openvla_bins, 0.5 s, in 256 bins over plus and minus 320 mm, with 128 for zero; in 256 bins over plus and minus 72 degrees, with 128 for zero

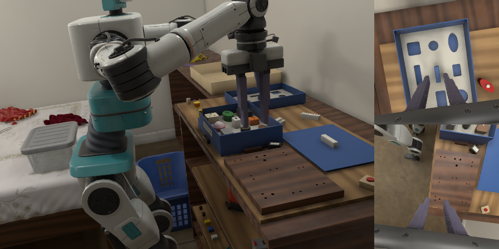R 158 -13 838, 10 93 35, 97 -17 16, 37. L 327 -165 1572, 20 91 36, 22 32 -92, 38. Base. Camera 510, -10 -93 -35

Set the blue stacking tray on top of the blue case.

128 128 128 128 128 128 74 131 135 130 128 128 128 75 128 128 128
